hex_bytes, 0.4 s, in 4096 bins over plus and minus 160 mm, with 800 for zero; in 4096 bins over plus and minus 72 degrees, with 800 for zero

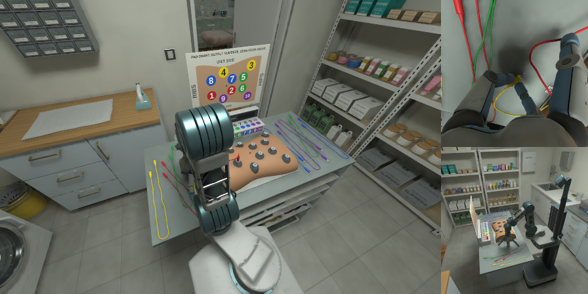R -124 649 445, 0 100 0, 100 0 2, 6, tips 0 -12 157, 112 0 148, 0 13 157, -112 0 148. Base. Camera 1570, 0 71 70, 100 0 0

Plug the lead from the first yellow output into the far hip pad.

6BF5E07427FB7D6558FFF800800800800800800800800800800800800800800800
